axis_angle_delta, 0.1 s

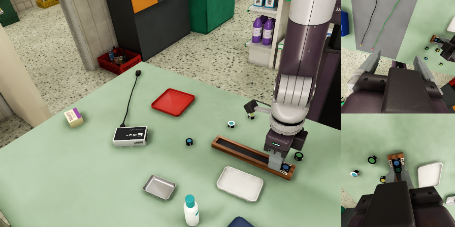R 440 -118 849, 0 0 -100, 100 -5 0, 20. L 412 112 1036, 0 0 -100, 0 -100 0, 94. Camera 894 -63 1381, -59 -49 -64, -55 83 -12

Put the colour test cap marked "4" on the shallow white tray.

right position: 0.0 0.0 0.6; rotation: -0.04 -0.96 0.27 0.1; gripper: 1.4
